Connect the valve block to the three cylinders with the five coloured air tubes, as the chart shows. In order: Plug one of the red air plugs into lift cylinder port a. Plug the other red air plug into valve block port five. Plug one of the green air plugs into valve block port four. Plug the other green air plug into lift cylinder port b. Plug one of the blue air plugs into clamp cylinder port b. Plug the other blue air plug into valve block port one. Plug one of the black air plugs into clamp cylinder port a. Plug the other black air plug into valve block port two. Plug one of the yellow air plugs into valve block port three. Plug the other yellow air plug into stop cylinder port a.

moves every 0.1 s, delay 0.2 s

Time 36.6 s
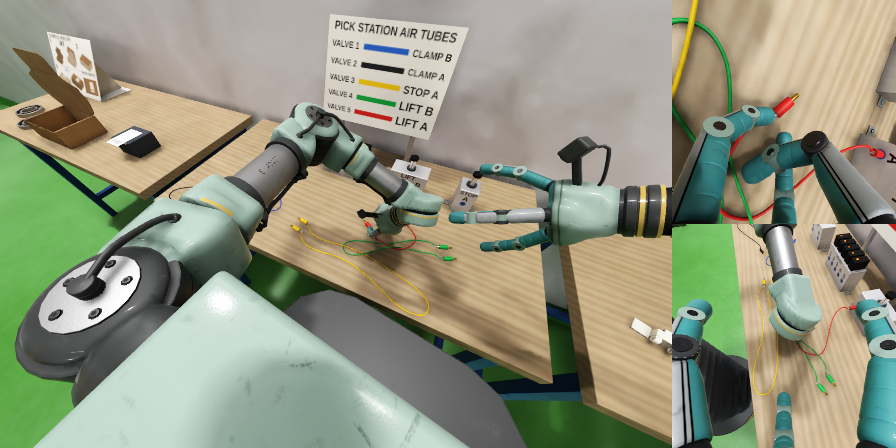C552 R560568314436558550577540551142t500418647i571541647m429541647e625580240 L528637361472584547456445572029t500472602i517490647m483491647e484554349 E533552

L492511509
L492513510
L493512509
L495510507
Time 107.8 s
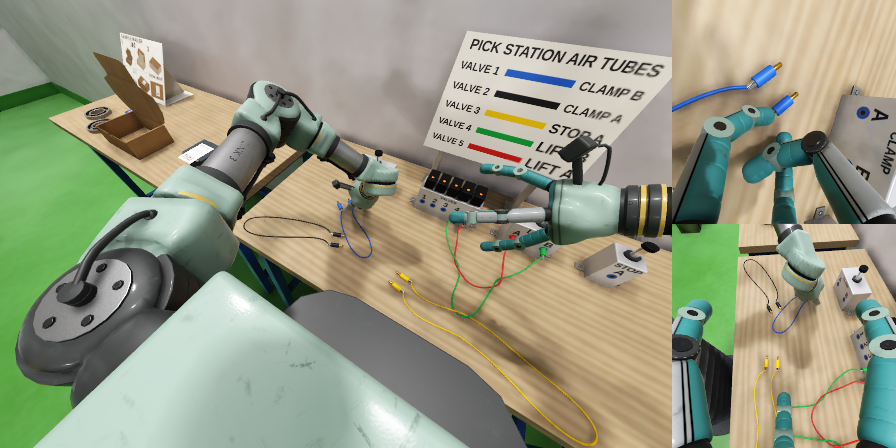C552 R560567314436558550577540551142t500418647i571541647m429541647e625579240 L513636385481584551471446579029t500472602i517490647m483491647e466547353 E533552

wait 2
L500499500
hold
L500499500
hold
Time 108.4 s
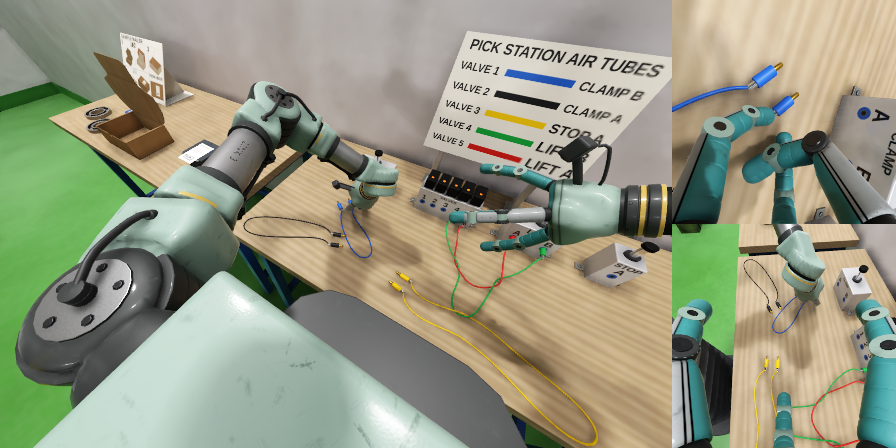C552 R560567314436558550577540551142t500418647i571541647m429541647e625579240 L513636385481584551471446579029t500472603i517490647m483491647e466547353 E533552

hold
L497503502
L495507506
L493511510
L493512511
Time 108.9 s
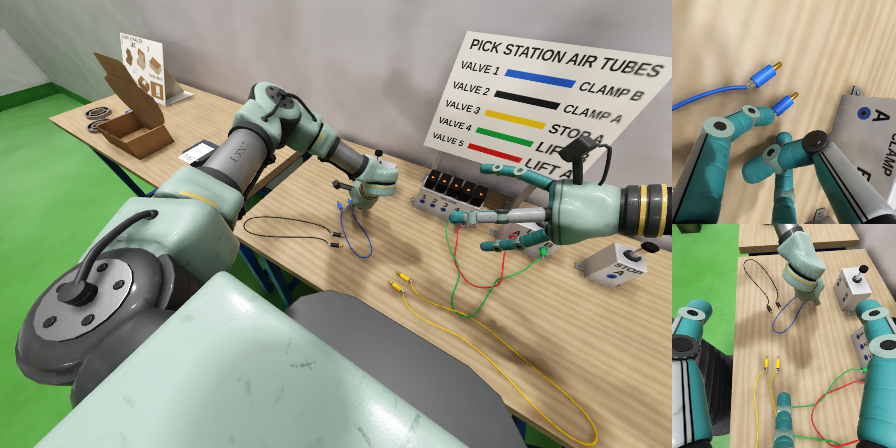C552 R560567314436558550577540551142t500418647i571541647m429541647e625579240 L513637386481584551471446579029t500472602i517490647m483491647e465548353 E533552

L494512509
L496511507
L498508504
L499505501e504504499
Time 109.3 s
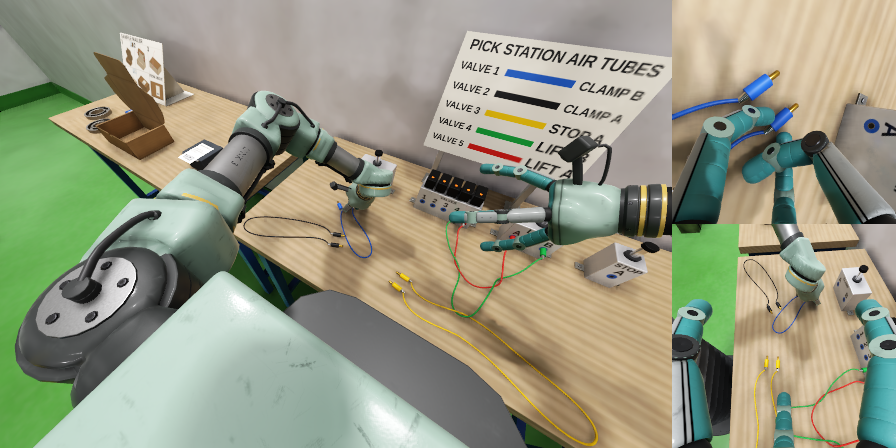C552 R560567314436558550577540551142t500418647i571541647m429541647e625579240 L511642389481584551471446579028t500472602i517490647m483491647e465551353 E533552

Lm499498501
L498504499i501496501m497496501
L498504500500500500500i502494502m497494502
Li502492503m496492503
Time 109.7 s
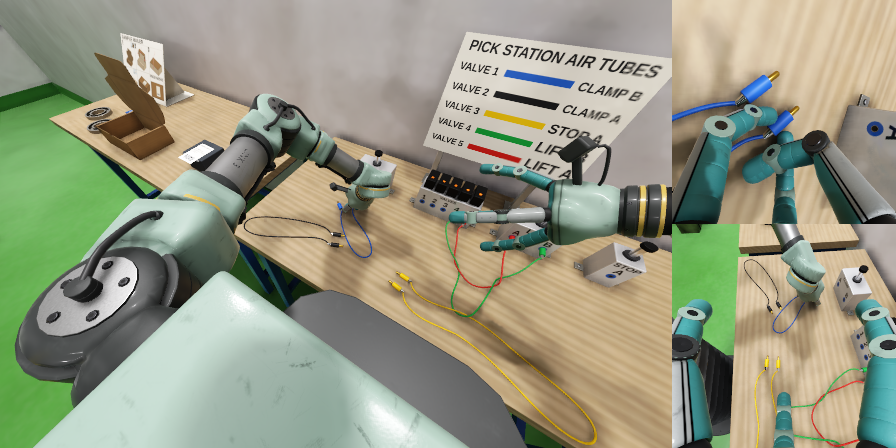C552 R560568314436558550577540551142t500418647i571541647m429541647e625580241 L511643390481584551471445579026t500472603i516493646m484493646e465552354 E533552

Li503489504m495490504
Li490500501m510501501
Li487502497m512503498
Lm513503497
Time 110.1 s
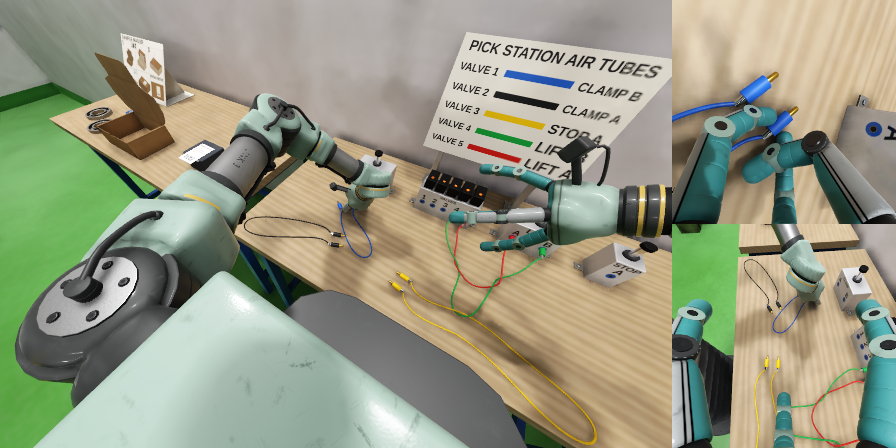C552 R560568314436558550577540551142t500418647i571541647m429541647e625580241 L511642391481584551471445578026t500472602i515492647m485491647e465552354 E533552

Li492499498m508499498
Li493497499m507497499
Li493496499m506496499
hold
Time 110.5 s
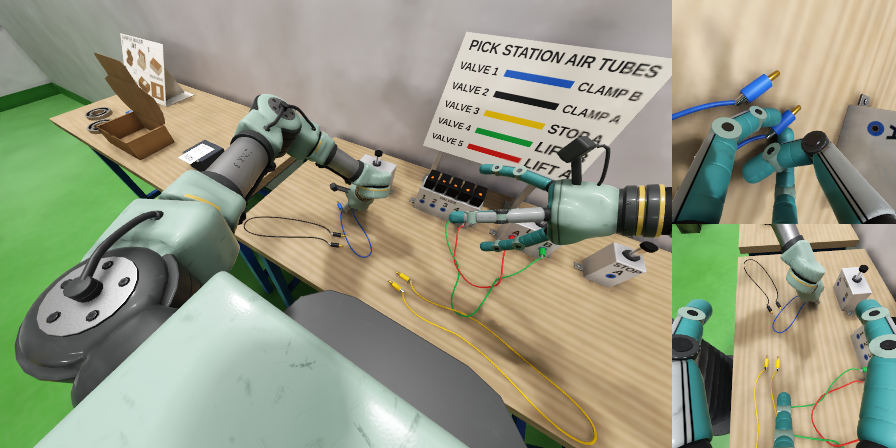C552 R560568314436558550577540551142t500418647i571541647m429541647e625580241 L511643390481584551471445579020t500472603i513495647m488495647e465552354 E533552

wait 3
Lt500500497i483507490m517507490
Lt500500498
Lt500500499
Li484502493m516502493
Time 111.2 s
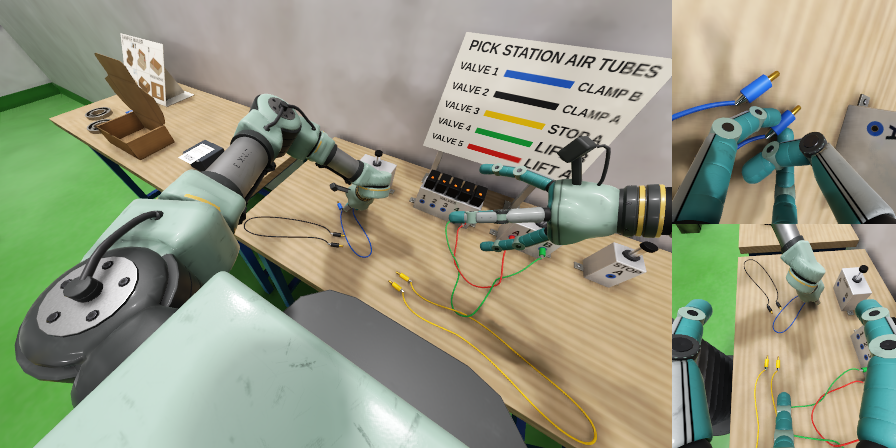C552 R560568314436558550577540551142t500418647i571541647m429541647e625580241 L511643390481584551471445579020t500472601i512497646m488497646e465552353 E533552

Lt500500501
Lt500500501m515500493
hold
hold
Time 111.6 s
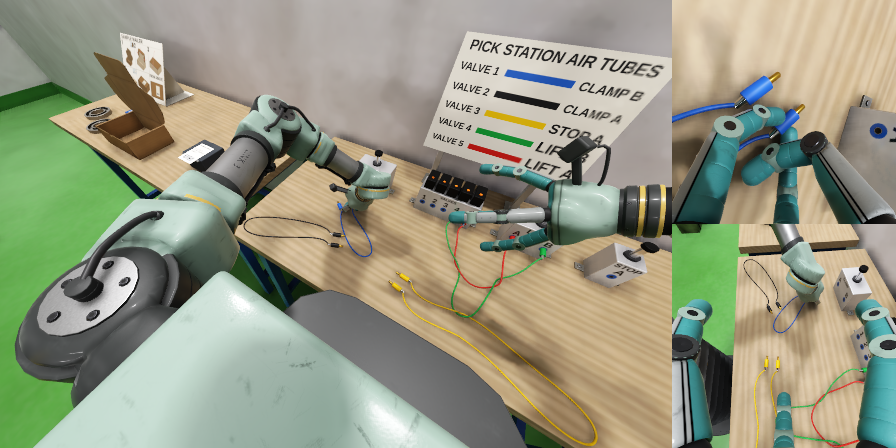C552 R560568314436558550577540551142t500418647i571541647m429541647e625580240 L511644390481584551471446579019t500472601i512499645m488500645e465552353 E533552

hold
hold
L498491497500502499500
L498482495500505498500
L500468494500511497500
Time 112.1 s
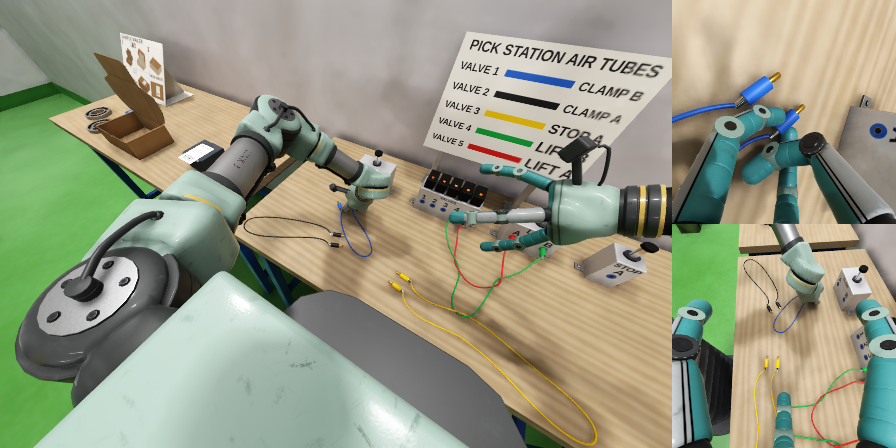C552 R560568314436558550577540551142t500418647i571541647m429541647e625580240 L511644390481584551471446579019t500472602i512499645m488499645e465552353 E533552

L502460493500516496500
L507461494500520496500
L510468495500521496500
L513477498499522496500
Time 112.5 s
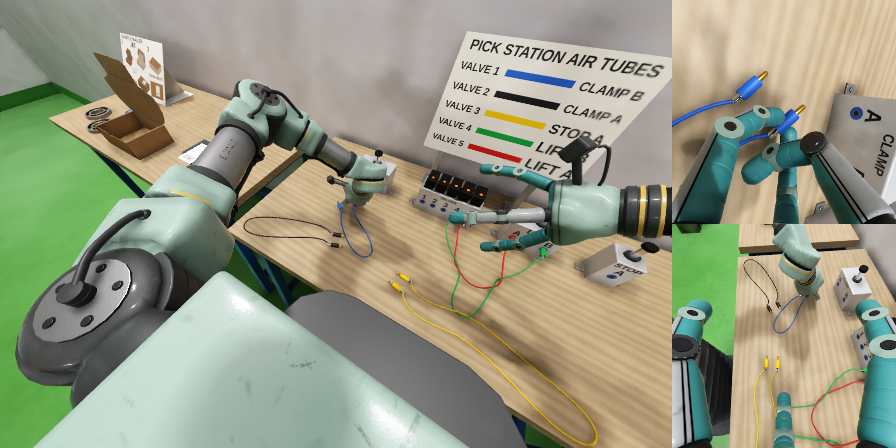C552 R560568314436558550577540551142t500418647i571541647m429541647e625580240 L512632388493584553482447582019t500472602i512499646m488499645e456544354 E533552

L514483500499521496500e486491499
L510490500499515498500e492495500
hold
hold
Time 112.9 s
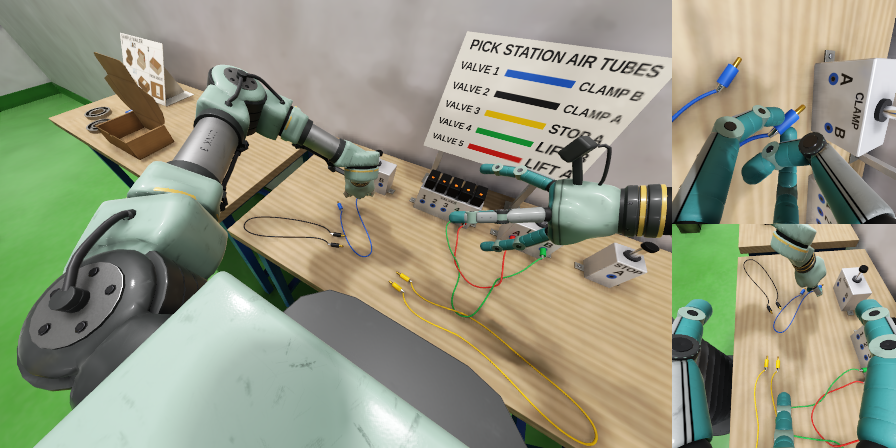C552 R560567314436558550577540551142t500418647i571541647m429541647e625579240 L517626388509585552500448585019t500472602i512499646m488499645e451539353 E533552

L500499499
hold
hold
hold
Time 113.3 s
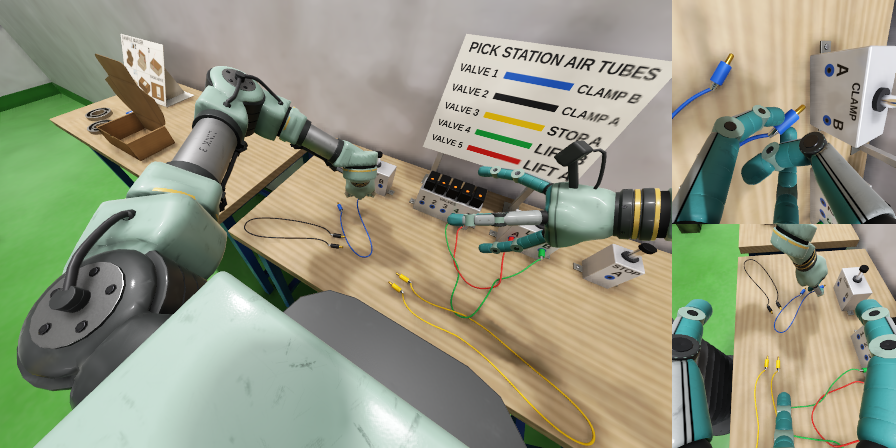C552 R560569314436558550577540551142t500418647i571541647m429541647e625580240 L517627388510585552501448585019t500472602i512499646m488499645e450541354 E533552

L505495501500507498500
L511493502499514497500
L517495505499520497500
L519500506498522497500
L520506508498522497500
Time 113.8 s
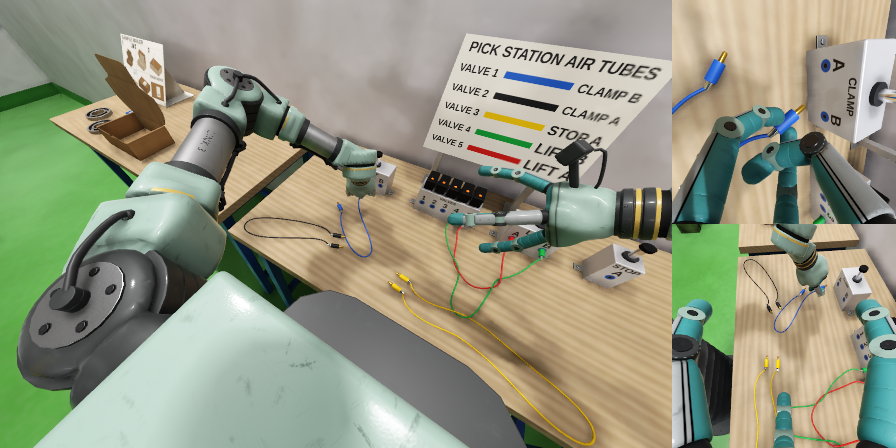C552 R560569314436558550577540551142t500418647i571541647m429541647e625580240 L519626388514585551506448585019t500472602i512499646m488499645e449541353 E533552

L519511510498521496500
L518514511498519496500
L515515512498516497500
L511513510498511498500e510510500
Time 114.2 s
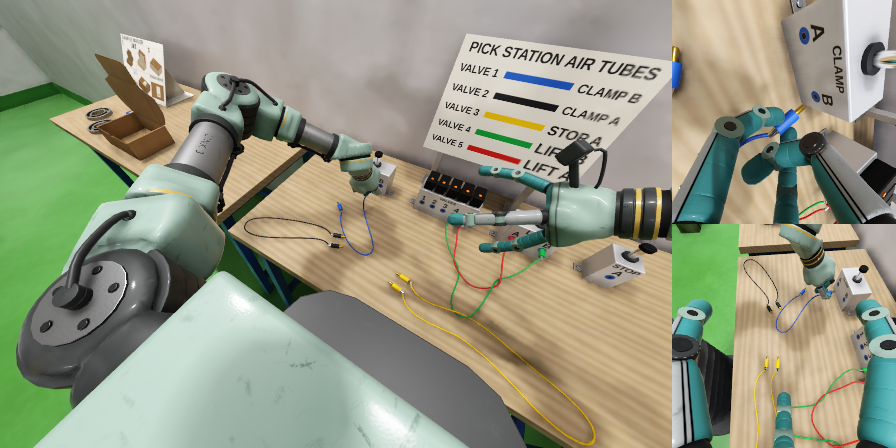C552 R560569314436558550577540551142t500418647i571541647m429541647e625580240 L527629392531585542528450582019t500472602i512499646m488499645e448545353 E533552

L507509507499507498500e509506500
L503505503
L501501501500502499500
L500499499
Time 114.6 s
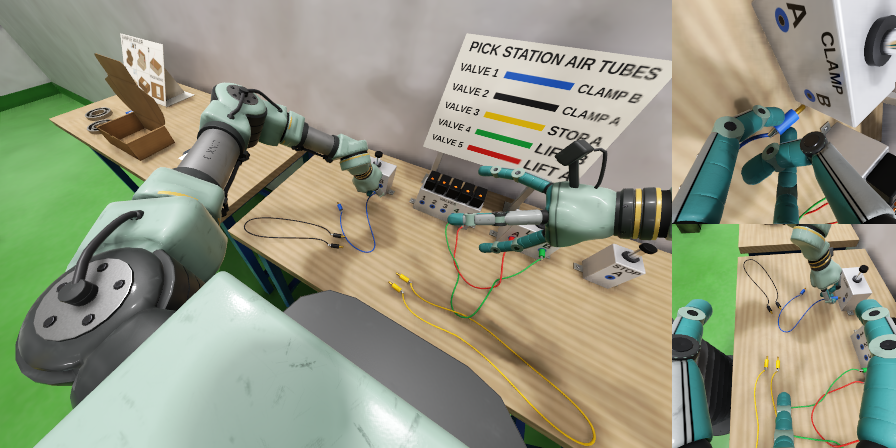C552 R560569314436558550577540551142t500418647i571541647m429541647e625580239 L531633395538585536537450579019t500472602i512499646m488499645e450548353 E533552

hold
hold
hold
hold
L499499498
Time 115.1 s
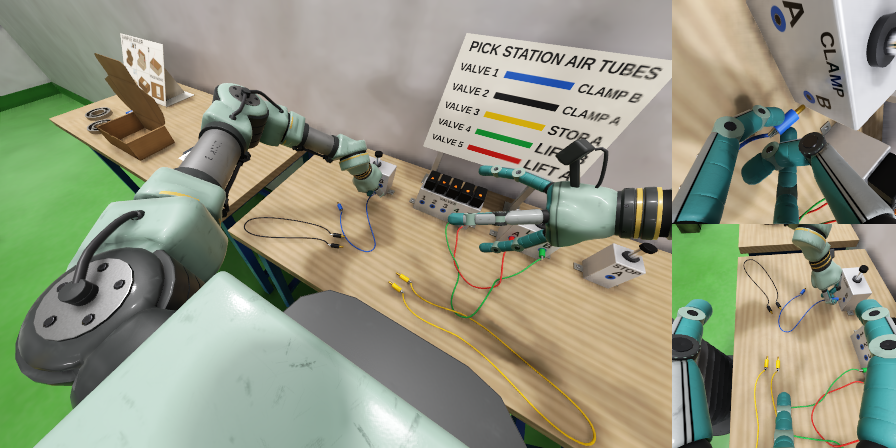C552 R560568314436558550577540551142t500418647i571541647m429541647e625580240 L531634396539585535538450578019t500472602i512499646m488499645e450548354 E533552

hold
hold
L499498498
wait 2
L501500501
L503501504499501501500
L504502505
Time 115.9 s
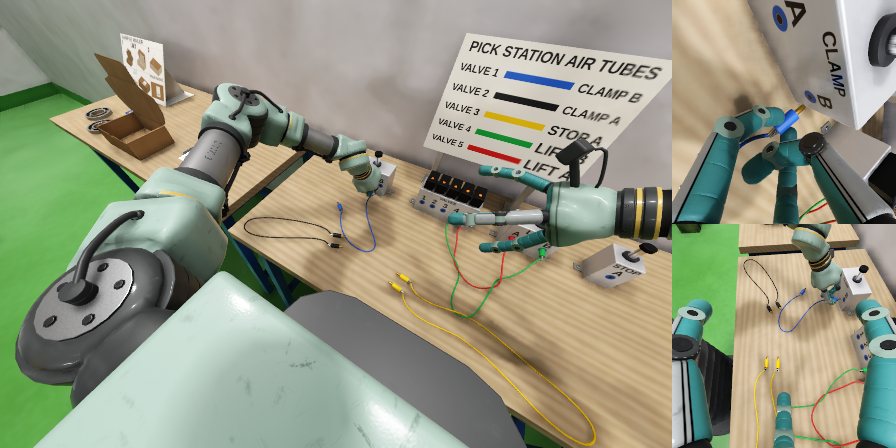C552 R560568314436558550577540551142t500418647i571541647m429541647e625580240 L531634395539585535538450578019t500472602i512499646m488499645e450548354 E533552

L503501504499501501500
L502500503
L502499503
L503498504
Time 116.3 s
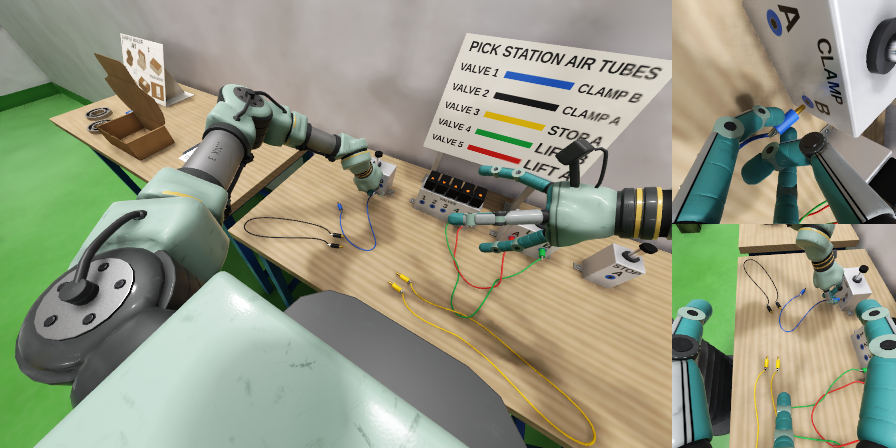C552 R560568314436558550577540551142t500418647i571541647m429541647e625580240 L532635397539586534539452579019t500472602i512499646m488499645e453548354 E533552

L503498504
hold
hold
hold
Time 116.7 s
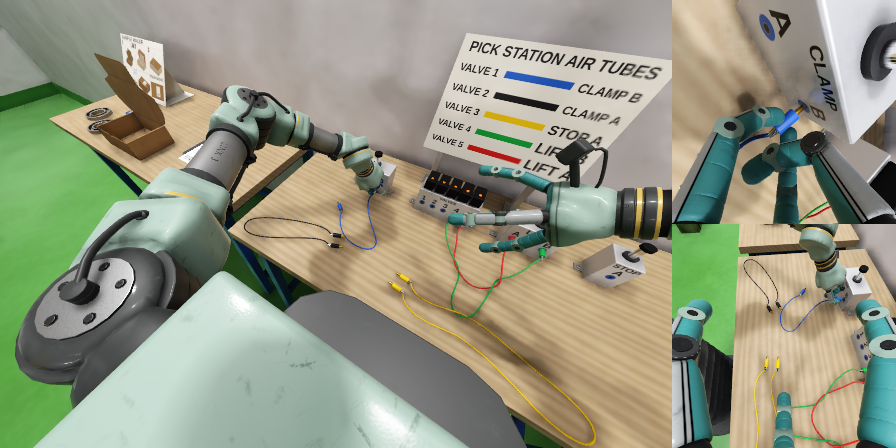C552 R560568314436558550577540551142t500418647i571541647m429541647e625580240 L533635399539586533539452579019t500472602i512498646m488499645e454549354 E533552

hold
L501498500
L502498501500500501500
L503498500504500507500
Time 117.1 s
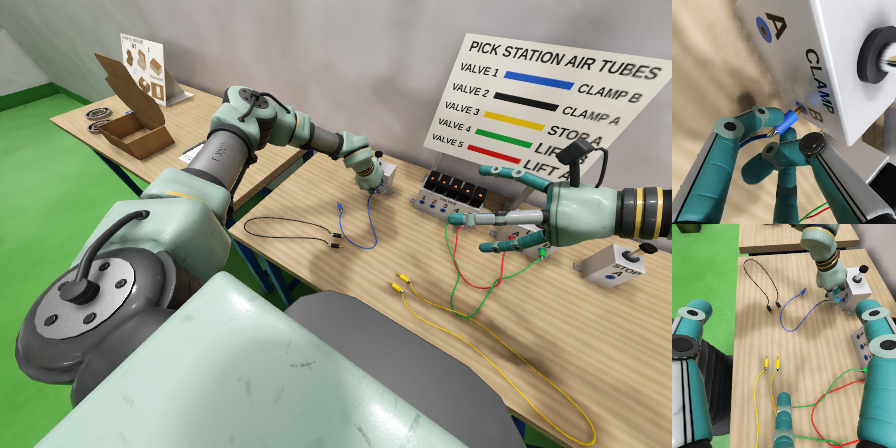C552 R560568314436558550577540551142t500418647i571541647m429541647e625580240 L533635399539586534539452579019t500472602i512498646m488498645e454549354 E533552

L504498500508500513500
L505498499512500518500
L505498500512500518500e535495497
L503498501505500507500e513504498
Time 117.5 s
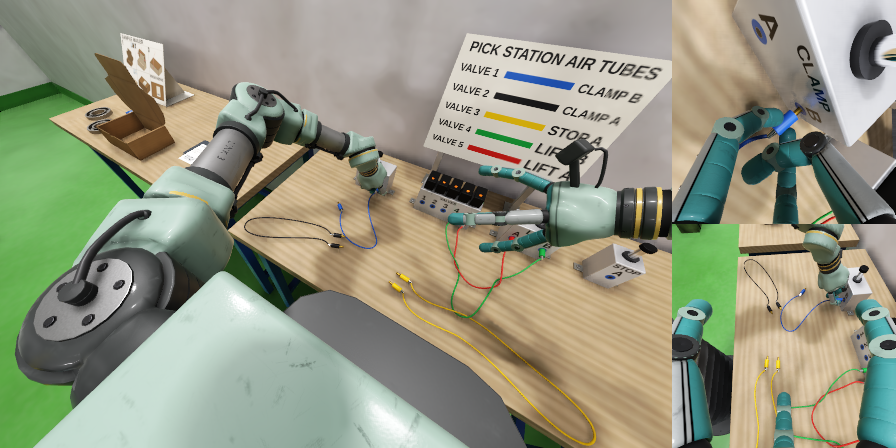C552 R560568314436558550577540551142t500418647i571541647m429541647e625580240 L534635400529588539544452576019t500472602i512497646m488497646e461546354 E533552

L500498502497500495500
L497498504491499485500
L496499505489500482500
L497499504492500485500
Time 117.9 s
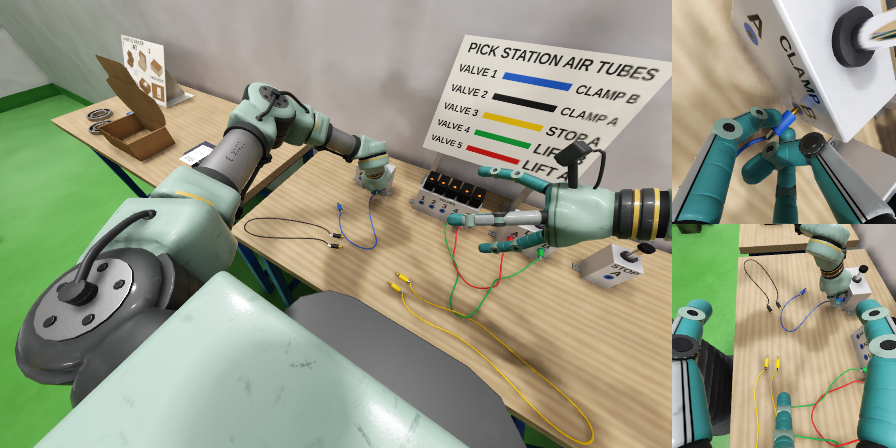C552 R560570314436558550576540551142t500418647i571541647m429541647e624581240 L534636400527588539545452575020t500472602i512495646m488497646e461549354 E533552

hold
hold
hold
Li503498499m497497499
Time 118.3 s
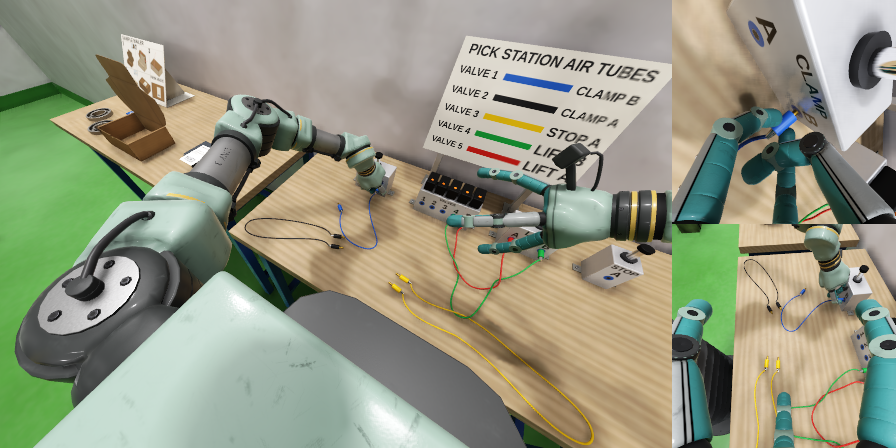C552 R560570314436558550577540551142t500418647i571541647m429541647e625581239 L534636401539586533539452579020t500472602i512496646m488497646e455552354 E533552

Lt500500501i508496499m493496499
Lm493496499
Li508496500m492496499
Lt500500498i502498501m497497501
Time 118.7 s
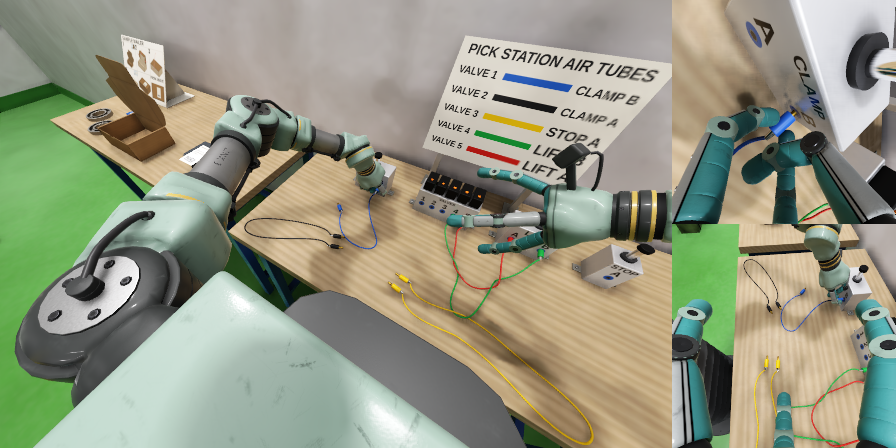C552 R560570314436558550577540551142t500418647i571541647m429541647e625581239 L534636401539586533539452579027t500472602i517493645m483494644e455552353 E533552

Li498499501m501498502
Lm503499502
Lm503500501
hold
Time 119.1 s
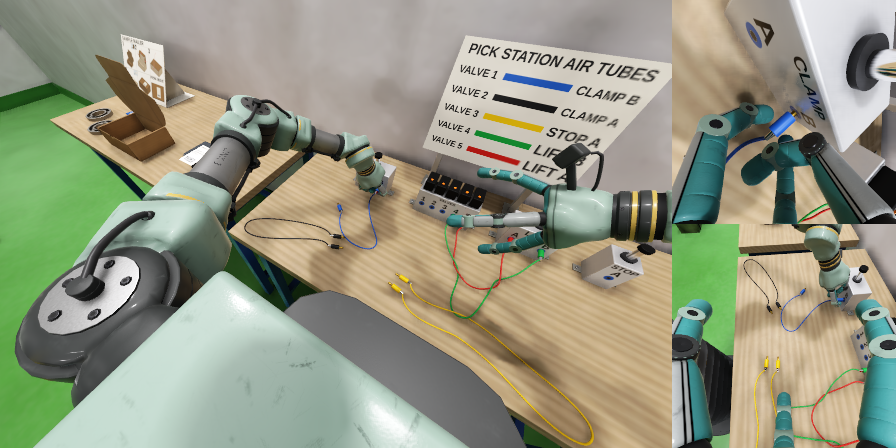C552 R560570314436558550577540551142t500418647i571541647m429541647e625581239 L534636401539586533539452579031t500472601i518491646m481491646e454552353 E533552

Lt500500501
Lm501500500
Lt500500502
hold
Re500503505 L499499498
L497500494
L494501490501499500500
L494499488
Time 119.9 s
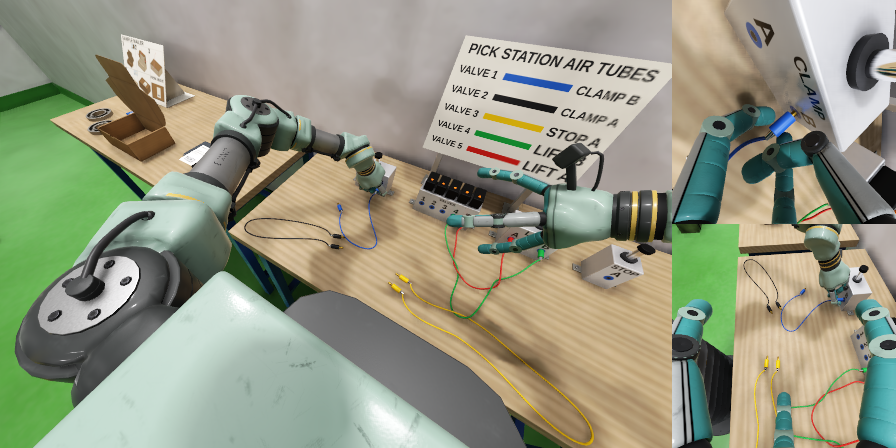C552 R560569314436558551577539551142t500418647i571541647m429541647e625581240 L534635401539586534539452579029t500472603i517491646m483491646e454552354 E533552

L495498490
hold
hold
hold
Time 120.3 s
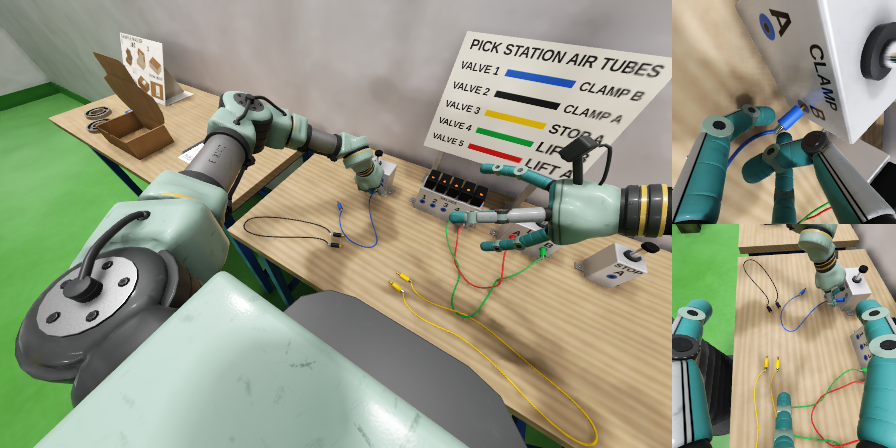C552 R560567314436558550577540551142t500418647i571541647m429541647e625580240 L533634398539586535538451578029t500472603i517491646m483491646e451551353 E533552

hold
Li490505499m510505499
hold
Li489505498m511506498
Li491505497m509505497
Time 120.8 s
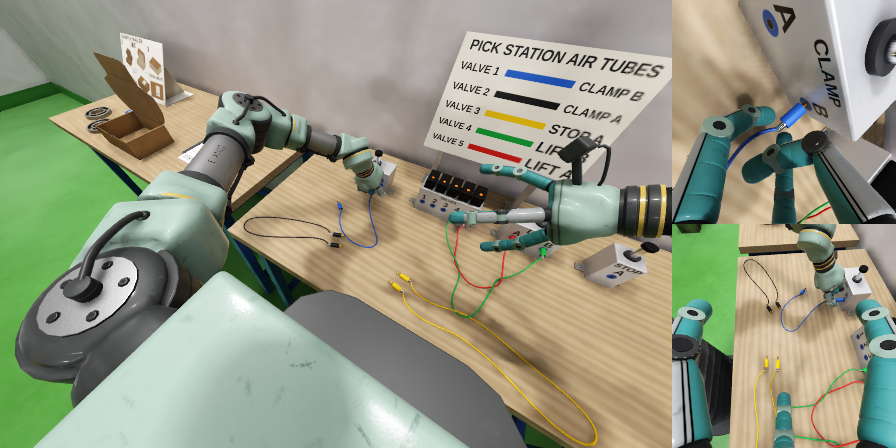C552 R560568314436558550577540551142t500418647i571541647m429541647e625580240 L533634398539586534538451579027t500472603i516492646m485491646e451551353 E533552

Li487507494m513507493
Li487506494
hold
Lt500500498i488503495m513504494
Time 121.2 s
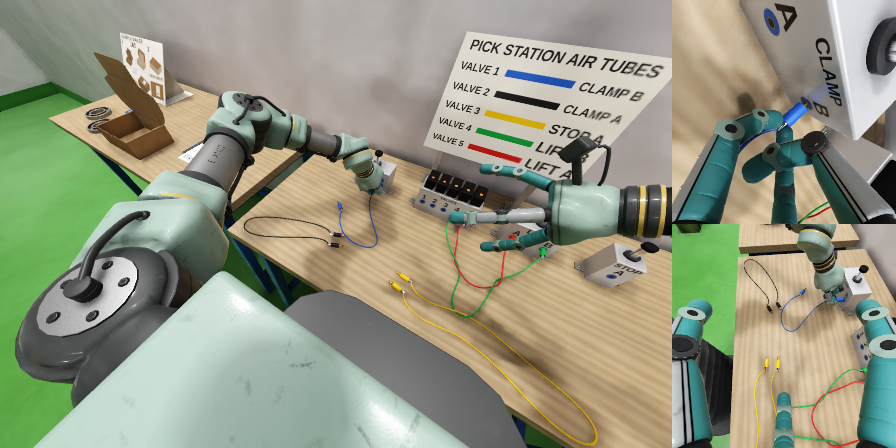C552 R560568314436558550577540551142t500418647i571541647m429541647e625580240 L533634398538586534538451579016t500472603i509497646m491496646e452551354 E533552

hold
hold
L502499503501499499500
L503499507
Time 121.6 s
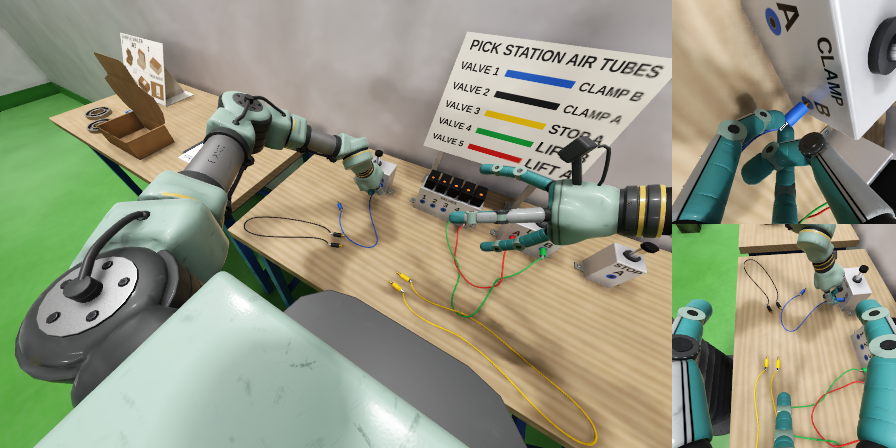C552 R560568314436558550577540551142t500418647i571541647m429541647e625580240 L532634398538586534538451579016t500472601i509497646m491497646e452551354 E533552

L505498510
L506496511
L507496511t500500502
L508496512502500500500i488508494m512510493
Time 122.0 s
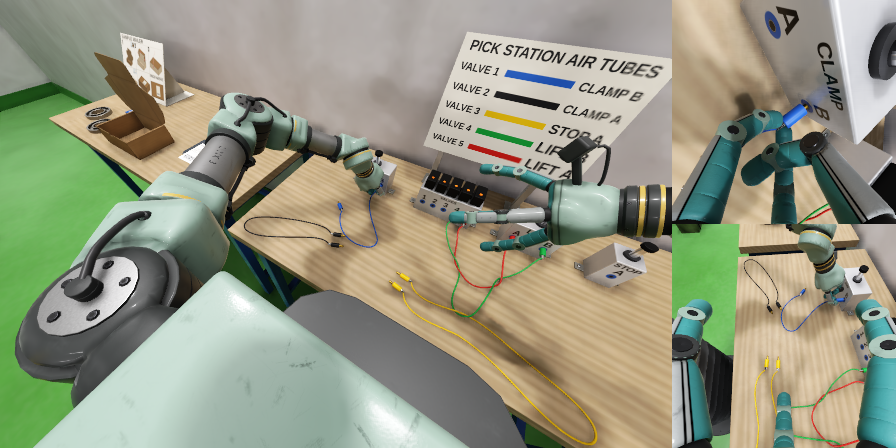C552 R560567314436558550577539551142t500418647i571541647m429541647e625580241 L533635399538586535537451579018t500472601i509493647m491493647e453552354 E533552

L509497511505500506500i488509493m513510492
L509496510509500512500t500500498
L510497508513501517500m513512492
L509497508513500517500
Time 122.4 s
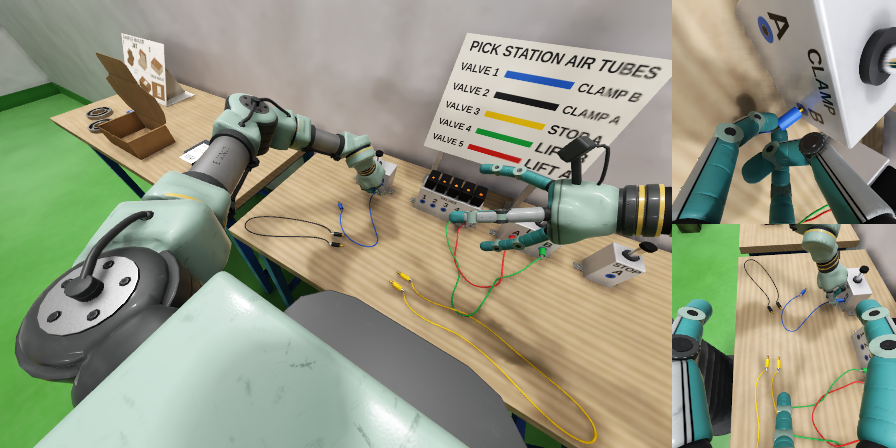C552 R560567315436558551577539551142t500418647i571541647m429541647e626580242 L534634401535587536539452578023t500472603i509488648m491488648e458550355 E533552

L507498508507500506500
L504498510499500494500
L501498511493500483500e477511502
L500498511491500480500
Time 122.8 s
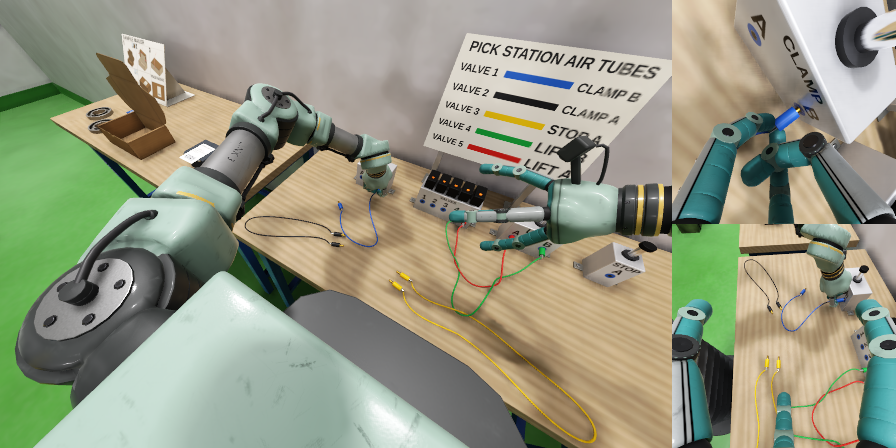C552 R560568315436558551577540551142t500418647i571541647m429541647e625580242 L535634401521588543547452574025t500472600i510486649m492487647e464548355 E533552

L499499507494500485500
L499499502498500491500
L498500498
L498500495
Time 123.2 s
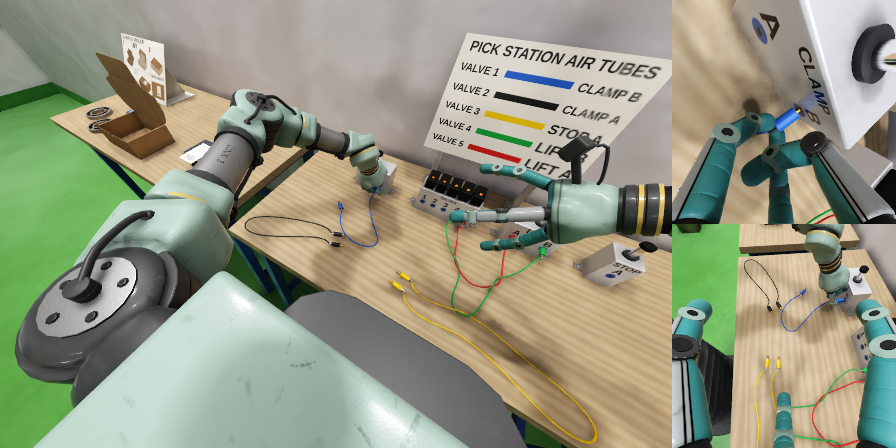C552 R560567315436558550577539551142t500418647i571541647m429541647e626580241 L535634401537586534538452579024t500472600i509487648m492487647e456551355 E533552

L498500495
L498499495
Lt500500501m513506493
Li487504494
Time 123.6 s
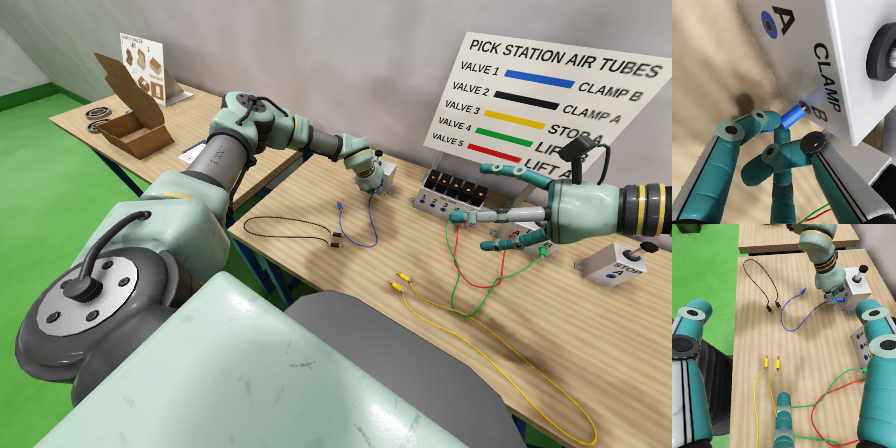C552 R560568314436558550577540551142t500418647i571541647m429541647e625580240 L533635398538585535537451579017t500472600i509494647m491494647e452551354 E533552

Lm513503493
Li487502494
Lt500500501
L500498500
L501497502
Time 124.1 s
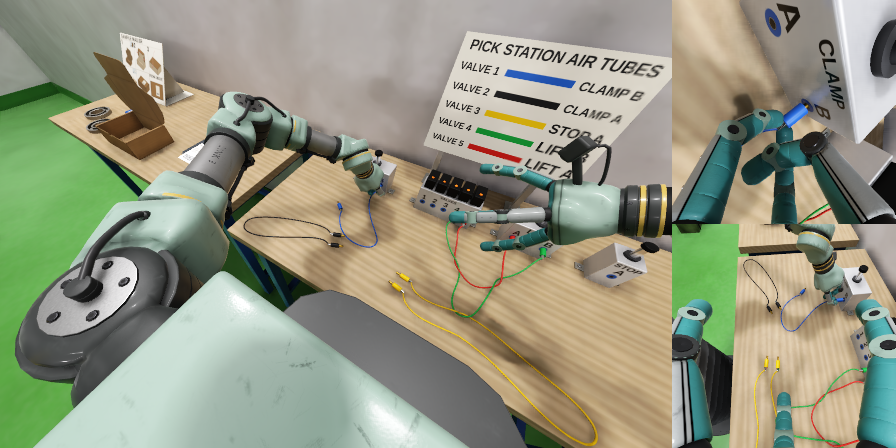C552 R560567314436558550577540551142t500418647i571541647m429541647e625580240 L533635398539585535537451579016t500472601i509496647m492496646e452551354 E533552

L503496505
L504495508
L506495510
L506495511
